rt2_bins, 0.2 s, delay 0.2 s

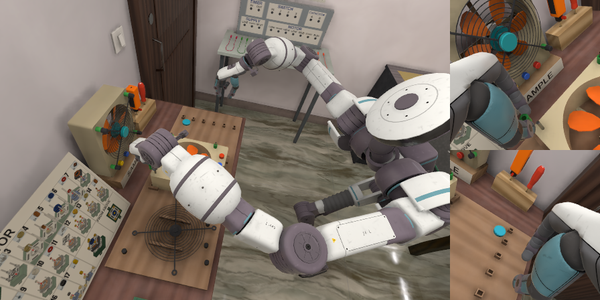R 619 -491 1016, -1 -1 -100, 94 -35 0, 13, tips 22 34 153, 23 82 154, 9 54 93. L 955 -125 981, -9 -10 -99, -71 70 -1, 2, tips 21 -41 153, 24 -71 154, 9 -56 78. Base. Camera 859 443 1697, -20 -64 -74, -98 17 11

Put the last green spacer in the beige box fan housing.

0 128 128 128 128 128 128 226 128 128 128 128 128 128 128 128 128 128 128 128 128 128 128 255 128 128 128 128 128 128 128 128 128 128 128 128
